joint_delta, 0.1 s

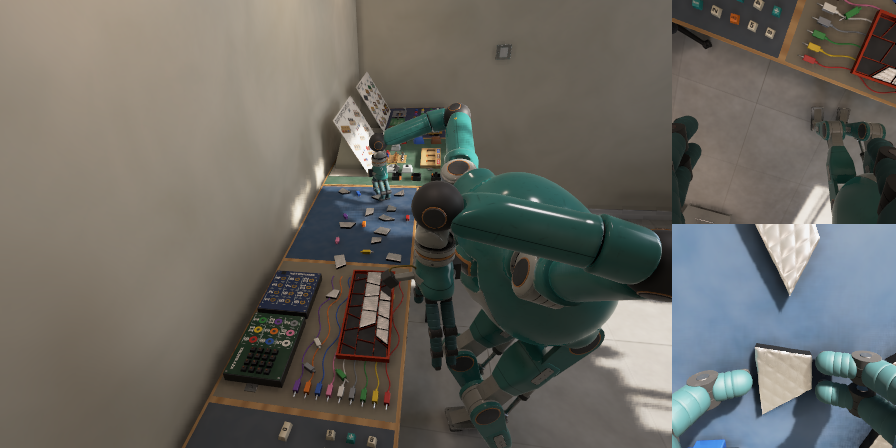R joints 106 137 -99 110 106 -72 -109, 278 -591 6, -1 2 -100, -20 98 2, 43, tips 0 -31 130, 12 29 131, -12 29 131. L joints 51 135 0 104 -44 99 -66, 368 378 266, 0 0 -100, 0 -100 0, 126, tips 0 75 145, 12 -74 147, -12 -74 147. Torso joints 349. Base. Camera 535 865 786, -4 -85 -52, -99 9 -8

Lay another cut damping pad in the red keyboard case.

R500500500500500500500484t500507500i500490500m500490500
